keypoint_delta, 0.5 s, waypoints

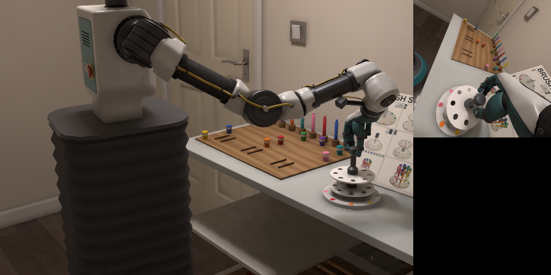R 411 536 1442, 0 100 0, -16 0 99, 35, tips 15 22 125, 24 72 126, 7 71 125, -10 40 66, -22 40 59. Base. Camera 691, -1 32 95, 100 3 0

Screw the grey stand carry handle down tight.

R499500499499500511502500490t500506500i500494500m500495500r500500500l500500500 B500500500
